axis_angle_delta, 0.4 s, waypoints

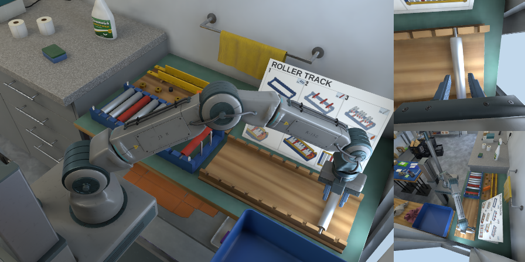R 454 -563 76, 1 -7 -100, 2 -100 7, 36. Base. Camera -247 -539 912, 59 39 -70, 56 -83 1

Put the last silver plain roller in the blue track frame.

position: 0.0 -0.2 -4.1; rotation: -0.17 -0.98 0.01 0.5
